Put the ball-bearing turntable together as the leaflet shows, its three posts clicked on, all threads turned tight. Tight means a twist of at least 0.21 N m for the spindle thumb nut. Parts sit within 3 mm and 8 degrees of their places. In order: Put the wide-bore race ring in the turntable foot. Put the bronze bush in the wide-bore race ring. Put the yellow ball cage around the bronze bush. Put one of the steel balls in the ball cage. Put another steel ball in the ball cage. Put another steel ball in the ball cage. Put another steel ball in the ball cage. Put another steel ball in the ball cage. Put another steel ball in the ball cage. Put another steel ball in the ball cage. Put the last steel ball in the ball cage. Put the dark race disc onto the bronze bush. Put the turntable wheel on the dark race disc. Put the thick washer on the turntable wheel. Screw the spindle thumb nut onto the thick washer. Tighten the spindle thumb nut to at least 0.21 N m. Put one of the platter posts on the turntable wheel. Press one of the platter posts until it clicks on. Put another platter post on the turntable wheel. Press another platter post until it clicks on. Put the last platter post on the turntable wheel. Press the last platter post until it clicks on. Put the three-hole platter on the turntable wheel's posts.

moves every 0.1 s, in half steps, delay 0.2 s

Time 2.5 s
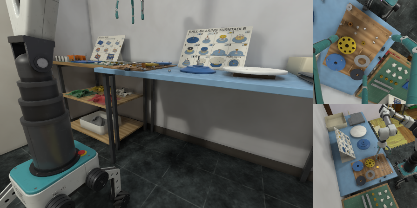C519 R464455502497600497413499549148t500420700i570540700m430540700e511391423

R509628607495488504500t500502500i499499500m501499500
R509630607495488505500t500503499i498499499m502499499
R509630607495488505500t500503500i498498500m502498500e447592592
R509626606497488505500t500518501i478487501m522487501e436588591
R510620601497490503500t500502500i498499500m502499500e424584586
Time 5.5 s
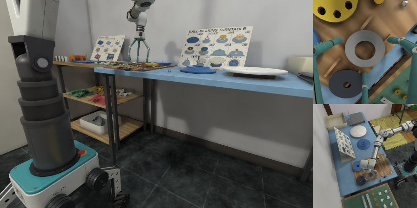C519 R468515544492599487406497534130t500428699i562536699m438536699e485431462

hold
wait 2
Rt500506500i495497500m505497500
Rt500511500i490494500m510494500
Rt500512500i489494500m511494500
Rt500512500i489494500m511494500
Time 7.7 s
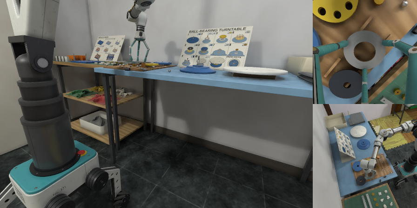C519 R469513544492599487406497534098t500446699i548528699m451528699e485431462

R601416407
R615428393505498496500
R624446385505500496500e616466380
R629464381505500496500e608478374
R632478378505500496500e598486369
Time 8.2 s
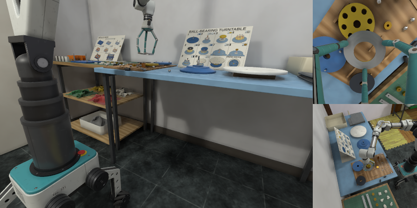C519 R486498530494599490406498534098t500446699i548528699m451528699e502420449

R633488376e588498368
R633494376503500497500e577500366
R632496376503500497500
R632496378503500497500
R632496378505500496500e549516370
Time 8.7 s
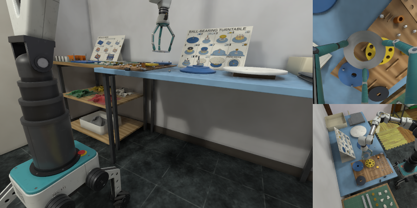C519 R513495507496600494406498534098t500446699i548528699m451528699e522417422

R633498376505500496500e541520370
R634500377505500495500e531518373
R630504379505500495500e524520383
R622506387
R609508399503500497500
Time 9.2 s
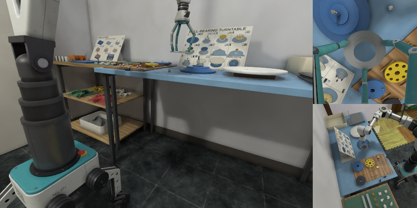C519 R540495484498600498406499534098t500446699i548528699m451528699e533419396

R589506417
R565504436501500498500
R542502457501500498500
hold
hold
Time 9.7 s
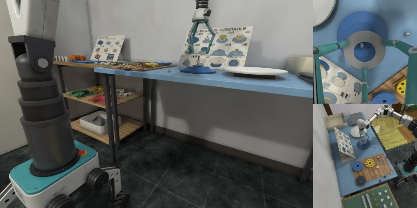C519 R559497466499600500406499533098t500446699i548528699m451528699e535423378

R499496498
hold
hold
R496518499
R496540499
R496560499e502514506
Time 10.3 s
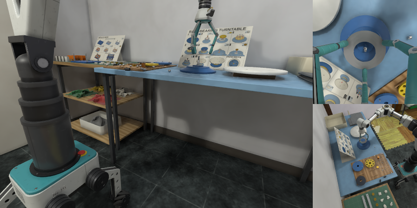C519 R561498465500600500406500533098t500446699i548528699m451528699e535424376

R496562499e502514506
R496550499e501512504
R496538499
R498526499
R498518499
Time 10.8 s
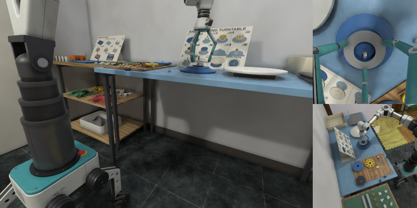C519 R561509465500600500406500533098t500446699i548528699m451528699e535426376

R498512499
R496512499
hold
hold
hold
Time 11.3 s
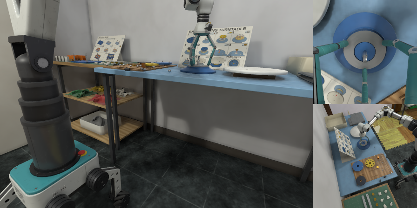C519 R561513465500600500406500533098t500446699i548528699m451528699e535428376

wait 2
R498498499t500512499i481489498m519489498
Rt500501500i494496500m507497500
Rt500489501i507504501m493505501
Rt500485500i512507500m488507500
Rt500484500i514509500m486509500
Rt500493499m492505499
Rt500499500i502501500m498501500
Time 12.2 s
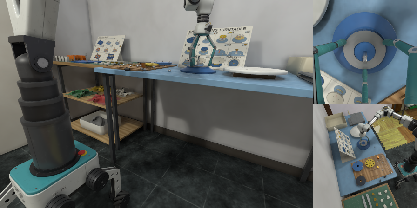C519 R561514464500600500406500534113t500436700i554531700m446531700e535428376

Rm501499500
R498488501
R498472501
R498448501
R498428499
R498422499
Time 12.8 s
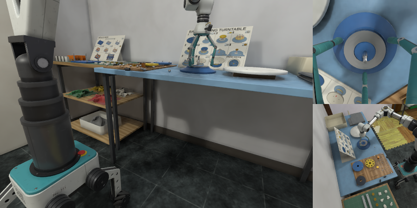C519 R561513465500600500406500533128t500430699i561535700m439535700e535428376

R498430499
R496448499
R496468499
hold
hold
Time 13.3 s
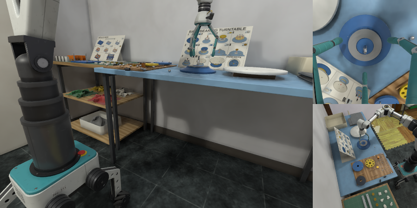C519 R561500465500600500406500533128t500430699i561535700m439535700e535425376

hold
hold
R462498506t500506500i496498500m505498500e499492504
R425498515t500511500i491495500m509495500
R378496526t500512500i490494500m510494500
R347498532t500512500i490494500m510494500
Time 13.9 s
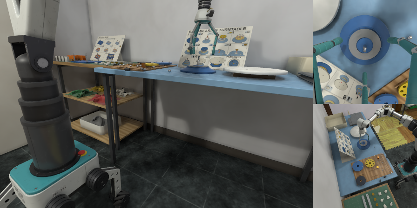C519 R561499465500600500406500534126t500431699i560535700m440535700e535424376

R327498536t500512500i490494500m510494500e499492527
R319498536t500512500i490494500m510494500e498488538
R317498537t500512500i490494500m510494500e497484549
R317500537t500512500i490494500m510494500e494484562
R319510536t500512500i489494500m510494500e492488575
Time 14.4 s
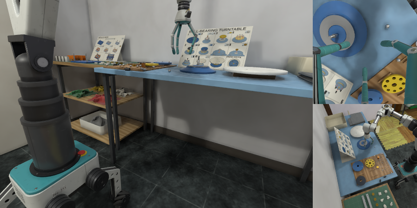C519 R533499471501600500406501533086t500452699i544525700m457525700e535422379

R323518535t500512500i489494500m511494500e488490584
R338528531t500505500i489494500m511494500e486496585
R360534527t500505500i495497500m505497500e485504581
R391534520t500503500i495497500m504497500e487504564
R419528514t500505499i495497499m505497499e490506546
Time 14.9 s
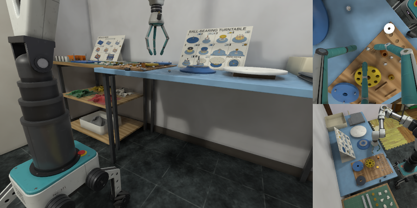C519 R499501478501600500406501534049t500470700i528516700m473516700e533419394

R450518508t500501500i498499500m502499500e494510529
Re499510511
hold
hold
hold
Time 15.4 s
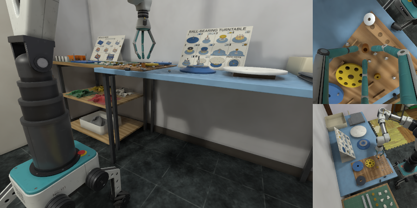C519 R483507481500600500406500533039t500473699i522513700m478513699e531420404

R498514499
R498528501
R498538501
R498538501
R498532499
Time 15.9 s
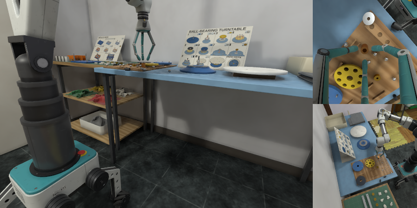C519 R483509481500600500406500533040t500473699i523513700m477513700e531421404

R498528499
R498520499
hold
hold
hold
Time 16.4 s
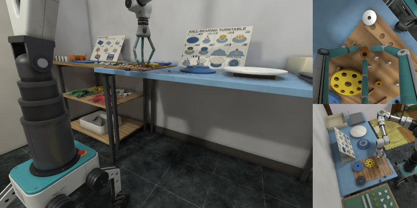C519 R483515481500600500406500534040t500473699i523513700m477513700e531425405

hold
Rt500506500i495497500m505497500
Rt500511500i490494500m510494500
Rt500512500i489494500m511494500
Rt500512500i490494500m510494500
Rt500503499i496498498m504498498
Rt500506496i491494495m510494495
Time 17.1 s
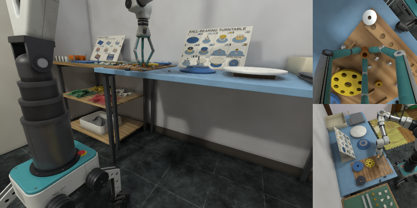C519 R483516481500600500406500533021t500483700i514508700m485508700e531425405

Rt500511494i485491492m516491492
hold
Ri484492494
Rt500511497i484491494
R498492501
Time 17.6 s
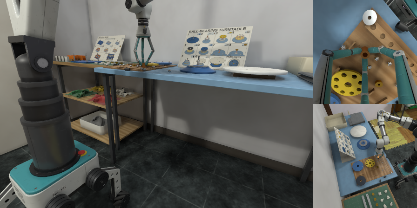C519 R483516481500600500406500533018t500485698i514508699m487507699e531425405

R498486501
R502472499
R508454498e499474488
R531446491
R567448486
